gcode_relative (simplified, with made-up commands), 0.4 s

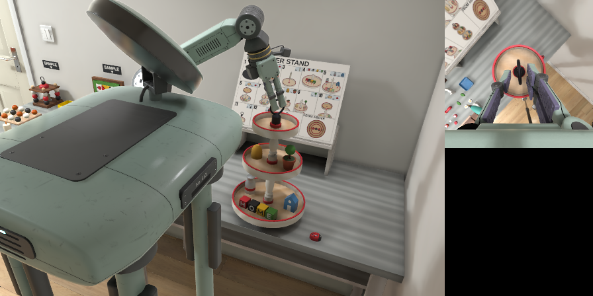R 541 -150 423, 25 -28 -93, -73 -68 0, 30. Base. Camera -427 -422 816, 79 36 -49, 42 -91 1

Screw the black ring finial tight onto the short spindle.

G91 G1 X-0.2 Y-0.5 Z-0.2 A0.0 B0.0 C0.0 S0.4
